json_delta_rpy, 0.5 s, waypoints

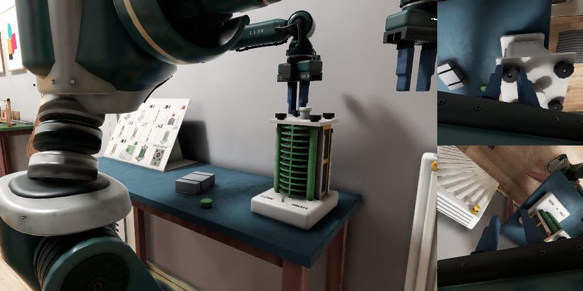R 430 -386 303, 0 0 -100, -88 48 0, 35. L 470 -125 247, 0 0 -100, -21 -98 0, 24. Base. Camera -184 -521 285, 67 72 -18, 73 -68 0

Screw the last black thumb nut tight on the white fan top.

{"right": {"position": {"x": 0.0, "y": 0.2, "z": 0.1}}, "left": {"position": {"x": 0.6, "y": 0.7, "z": -1.0}, "rotation": {"roll": -0.6, "pitch": -0.6, "yaw": -53.6}, "grip": 0.01}, "base": {"forward": -0.1, "left": 0.0, "turn_left": 0.0}}
